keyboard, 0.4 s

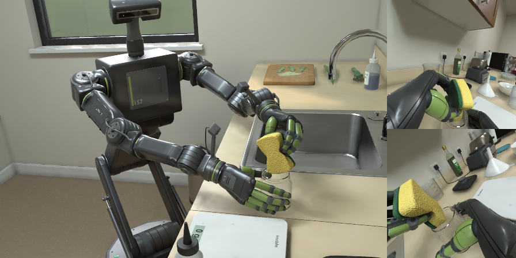R 170 518 865, 92 34 18, 20 -1 -98, 96, tips 15 -12 123, 21 106 124, 4 106 125, -13 107 122, -28 104 102. L 180 427 877, -28 57 -77, -72 41 56, 31, tips 14 -18 125, 24 -66 126, 7 -64 126, -10 -42 60, -21 -40 54. Camera 572, -3 38 93, 100 7 0

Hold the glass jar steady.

R> x24 thumb 0 18 1 index 0 -18 2 middle 0 -18 0 ring 0 -17 0 little 1 -11 6 L> x16 thumb 0 -1 0
